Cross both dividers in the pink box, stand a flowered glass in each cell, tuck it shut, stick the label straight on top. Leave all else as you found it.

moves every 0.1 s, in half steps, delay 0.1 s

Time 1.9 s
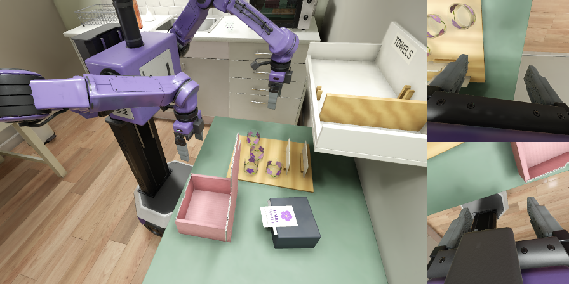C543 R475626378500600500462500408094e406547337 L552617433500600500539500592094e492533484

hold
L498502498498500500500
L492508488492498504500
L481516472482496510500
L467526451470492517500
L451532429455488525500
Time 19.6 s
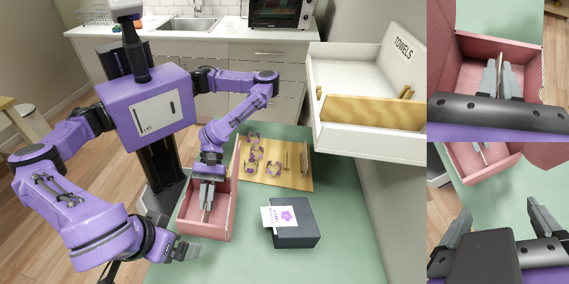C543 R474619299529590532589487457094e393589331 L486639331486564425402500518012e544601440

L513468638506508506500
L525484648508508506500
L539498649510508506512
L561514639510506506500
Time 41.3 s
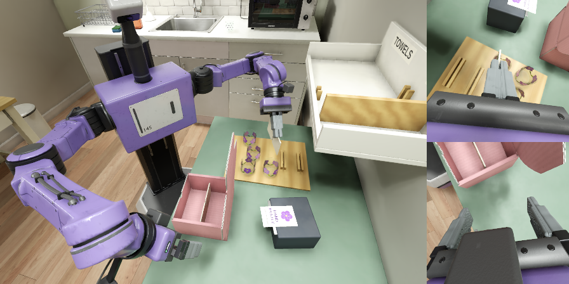C543 R474619300529590532589486457094e392589331 L544621386505569428401496489002e543608506

L362454497518452508500e543472361
L360462493516450506500e537458335
L362474487512448502500
L366484483510448500500
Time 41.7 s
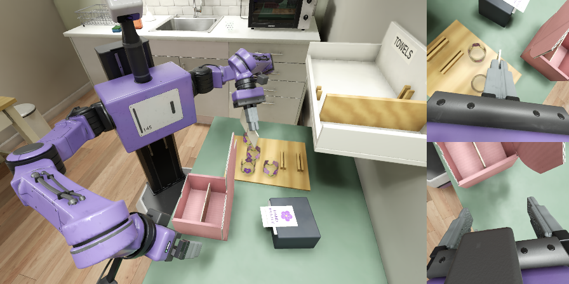C543 R474619300529590531589486457094e392589331 L524614386518576438406493465002e550605488

L379494470506448496500
L395502458504448494500
L417510440502448492500
L434514423500448490500
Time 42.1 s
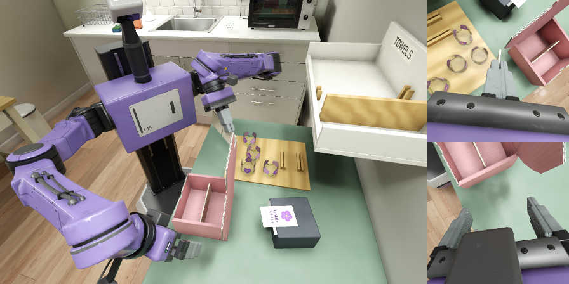C543 R474619300529590531589486457094e392589331 L505612382534579448419496441002e549592461

L450518407498448488500
L460520399496448486500
L468522393494450484500
L476522390494450484500
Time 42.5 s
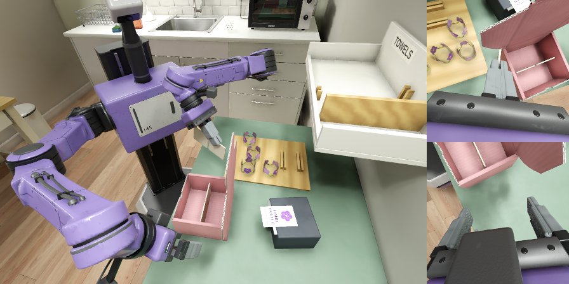C543 R474619300529590531589486457094e392589331 L496614369551576461439500421002e537581438

L482524388492452484500
L486526388492452484500
L490526390492452484500
L494526396492454484500
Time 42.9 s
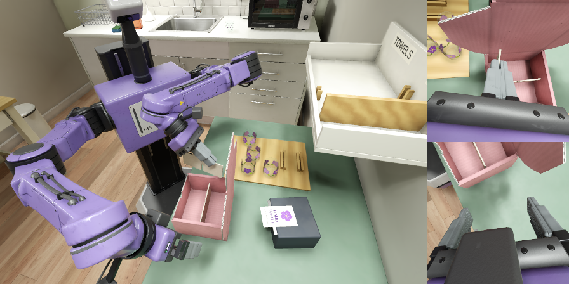C543 R474619300529590531589486457094e392589331 L493618352566570475463502407002e520577421

L496518424494468488500
hold
L500504482498494498500
hold
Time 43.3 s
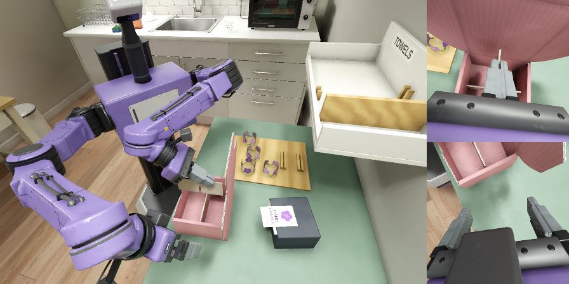C543 R474619300529590532589486457094e392589331 L492621339575564487482501402002e504579411

hold
L500502498500500500500
L502504500
L510518498
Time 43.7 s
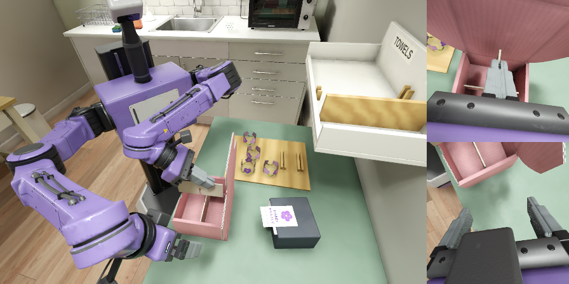C543 R474619300529590531589486457094e392589331 L492621338576564487483500401002e503579410

L518534498
L518544498
L514548498
L506546500
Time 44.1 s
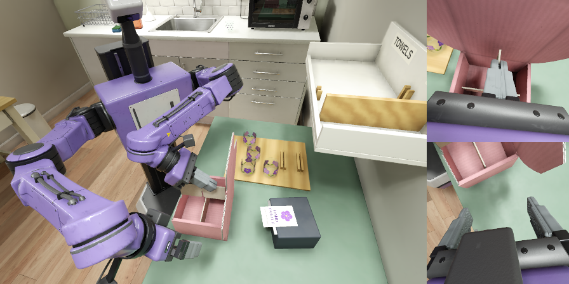C543 R474619300529590531589486457094e392589331 L494625338576564487483500401002e505582410

L502546500
L500550500
L500556500
L500562500
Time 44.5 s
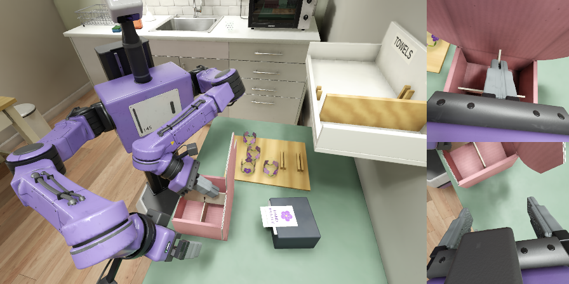C543 R474619300529590531589486457094e392589331 L494632338576564487483500401002e506586409

L500562500
L500552500
L500540500
L500524502
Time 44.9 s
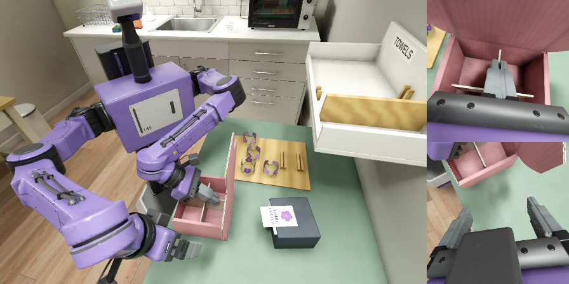C543 R474619300529590531589486457094e392589331 L494641338576564487483500401002e507591407

L500514502500500500510
hold
hold
hold
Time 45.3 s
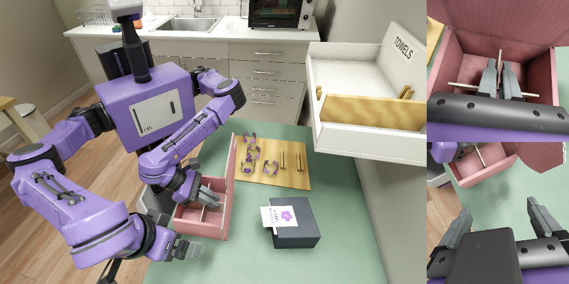C543 R474619300529590532589486457094e392589331 L494644338576564487483500401012e507593407

hold
hold
hold
hold
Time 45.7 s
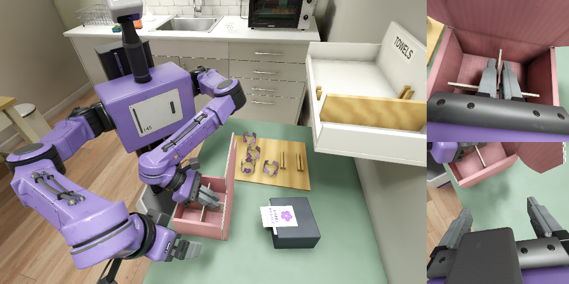C543 R474619300529590532589486457094e392589331 L494644338576564487483500401012e507593407

hold
hold
L500470500
L498448502
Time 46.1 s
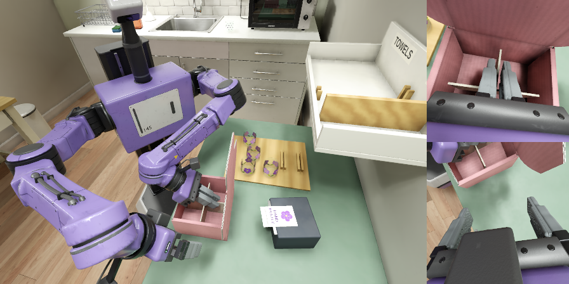C543 R474619300529590532589486457094e392589331 L494644338576564487483500401012e507593407

L486444512
L473464525
L472492523
L480510514
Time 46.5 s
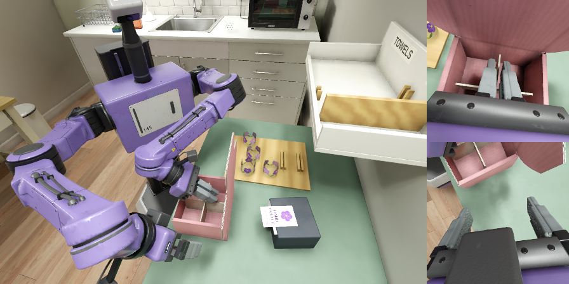C543 R474619300529590532589486457094e392589331 L493638339576564487483500401012e507588408

L490520506
L496522502
L498520502
L498518502
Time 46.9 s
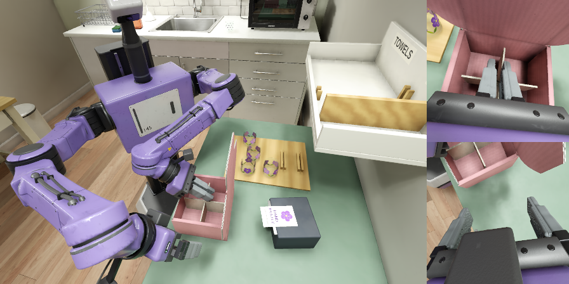C543 R474619300529590532589486457094e392589331 L491639341576564487483500401012e506589407

L496516502
L496520502
L498520500502500502500
hold
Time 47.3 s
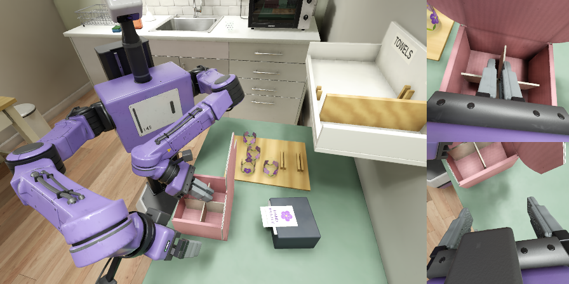C543 R474619300529590531589486457094e392589331 L490640341576564486483499401012e506590407

hold
hold
L504494502
L506470506
L513456528504508504500
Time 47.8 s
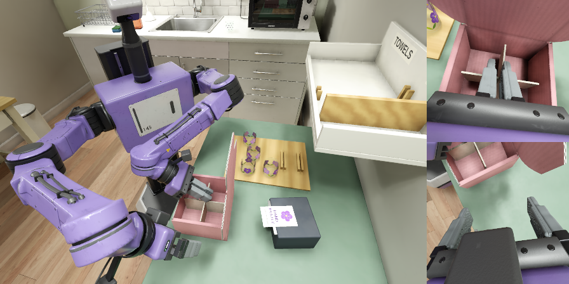C543 R474619300529590531589486457094e392589331 L489640341576564487483499401012e506590407

L519450556502514504500
L530460593504522504500
L540474619504524504508
L553492631506526506500
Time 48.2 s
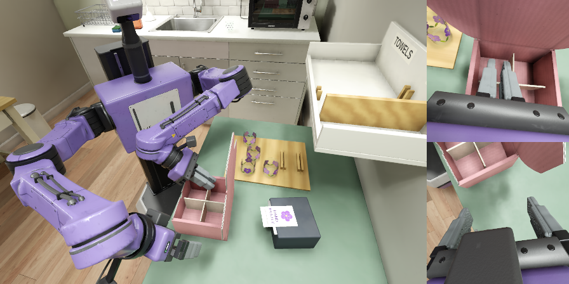C543 R474619300529590532589486457094e392589331 L492634350573565482476500403012e513584412

L561506635508526506500e620502606
L571516631508526508500
L583522620508528508500
L598520598506528508500
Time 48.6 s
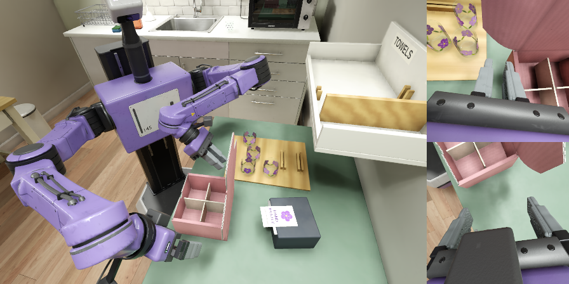C543 R474619300529590532589486457094e392589331 L501634369568569474462502408020e531583428

L612514574504528506500
L625506541502530506500
L630502513500530504500
L622500479496528502500
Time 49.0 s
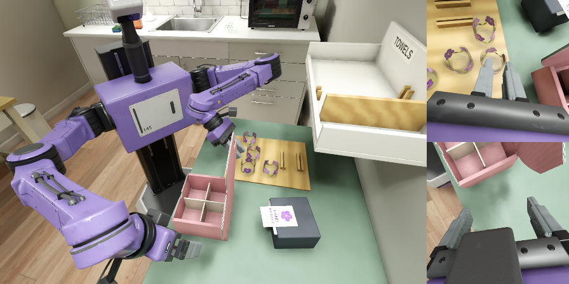C543 R474619300529590532589486457094e392589331 L518636380560572465448502415020e547591452

L605500456494526500500
L573502456496518498500
hold
L516498486498506498500
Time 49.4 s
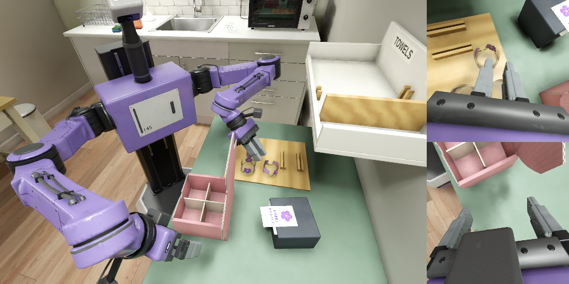C543 R474619300529590531589486457094e392589331 L534636375555571456437500422020e551599468

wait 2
L500500500
hold
L502504498
L508514492
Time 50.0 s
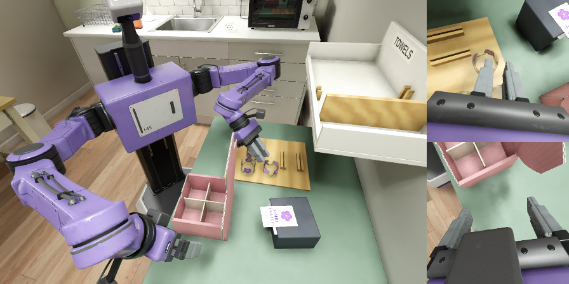C543 R474619300529590531589486457094e392589331 L535636374554571455436500423020e551600469

L518526484
L526538477
L529540475
L524534482
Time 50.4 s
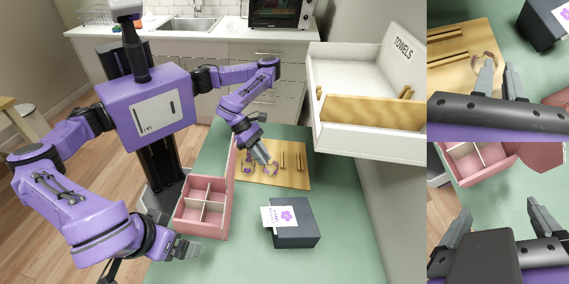C543 R474619300529590531589486457094e392589331 L537639372554571455436500423020e551601469

L516522488
hold
hold
L502500498
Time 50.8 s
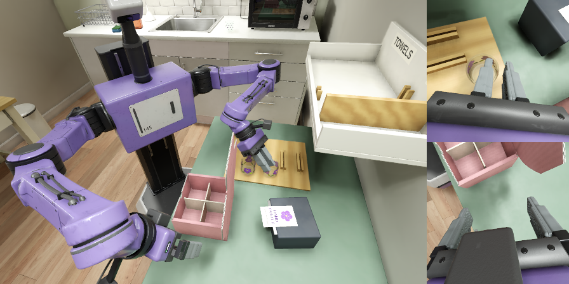C543 R474619300529590531589486457094e392589331 L540644370554571455436500423020e552603468

L502500500500500500480
hold
L500500500
hold
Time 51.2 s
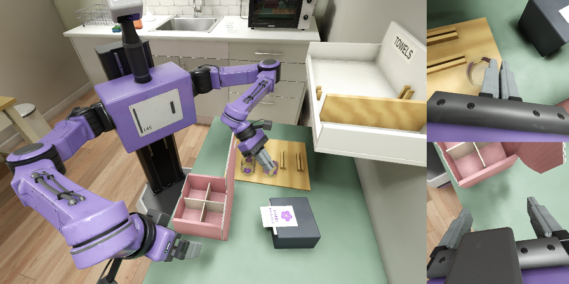C543 R474619300529590531589486457094e392589331 L540644370554571455436500423006e552603468

hold
hold
L500468506500498500500
L500438512500496500500
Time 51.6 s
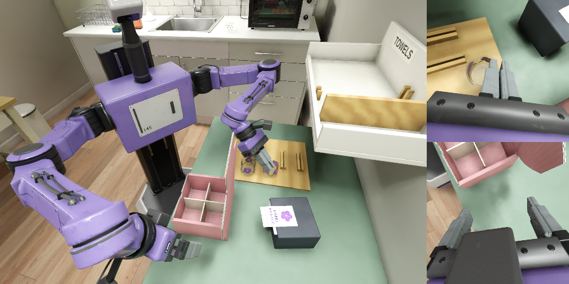C543 R474619300529590531589486457094e392589331 L540644370554571455436500423006e552603468

L491414530498490500500
L475410551500484502500
L451420561500480502500e492456500
L427430562502478502500
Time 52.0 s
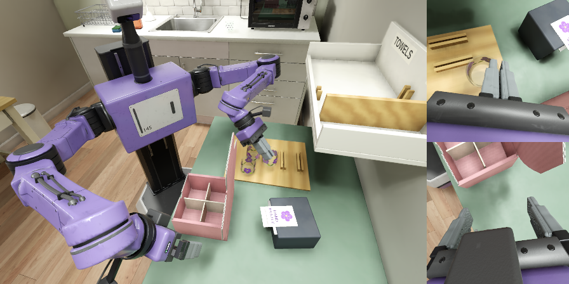C543 R474619300529590532589486457094e392589331 L539632374556571457440499420006e551599469

L399448550502476502500
L381460532502476500500
L366474513504474500500
L362482493504474500500
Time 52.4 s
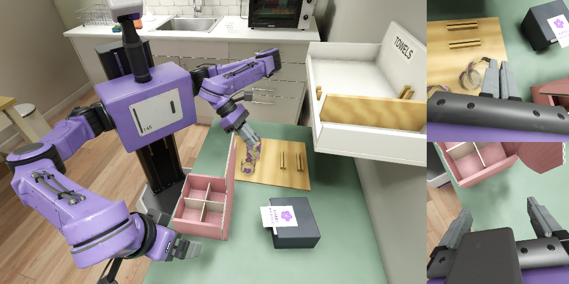C543 R474619300529590531589486457094e392589331 L524624381560572464450499413006e549590464

L371488467504474500500
L387492444502474500500
L408494416500476500500
L428496393500476500500
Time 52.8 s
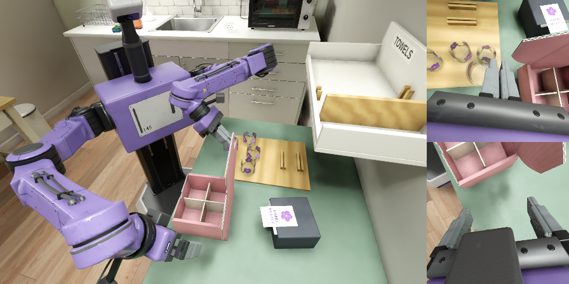C543 R474619300529590531589486457094e392589331 L505621376565572475462501407006e538579443

L449498375498476500500
L467500365498478498500
L487508358496478498500
L501512364496480496500
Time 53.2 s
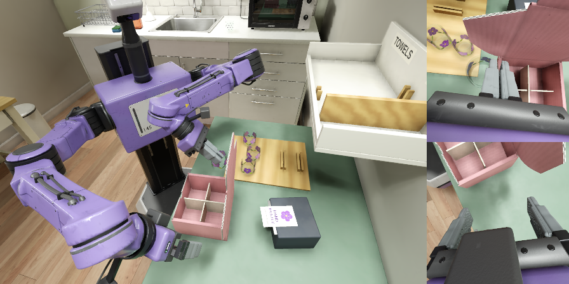C543 R474619300529590531589486457094e392589331 L497621358567572484475501403006e524576425

L508512400
L509508442498492498500
hold
hold
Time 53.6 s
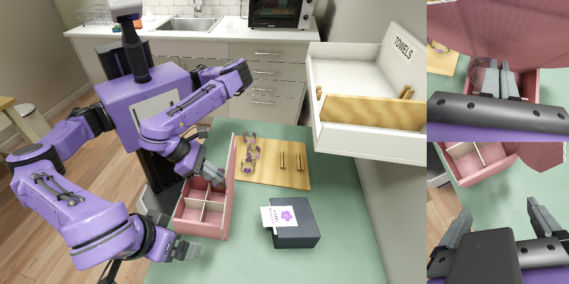C543 R474619300529590532589486457094e392589331 L498623343570571488483500401006e513580415

L502500498
hold
hold
L500528500
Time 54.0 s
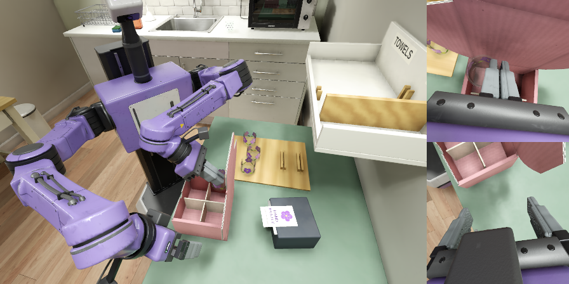C543 R474619300529590532589486457094e392589331 L498623342569571488483500401006e513580414

L500556500
L500586500
L500596500
L500590500
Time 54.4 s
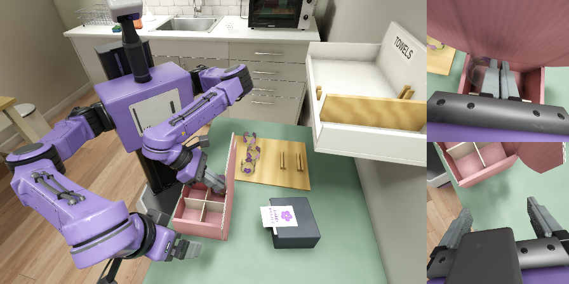C543 R474619300529590531589486457094e392589331 L498631342570571488483500401006e513584413

L498574502
L498556502
L500540500
L500524500
